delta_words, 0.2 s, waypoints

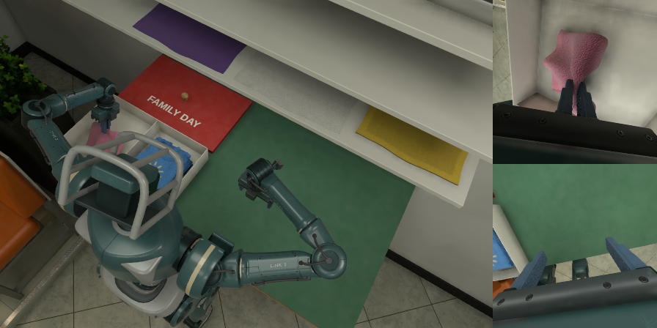R 91 1112 507, 2 100 10, 83 3 -56, 100. L -526 1314 891, -20 93 -32, 48 38 79, 8. Base. Camera 1420, 5 87 49, 100 -5 0

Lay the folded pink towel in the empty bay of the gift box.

R right 0 L right 9 down 15 away 13 tipaway 0 close 4 B500500500
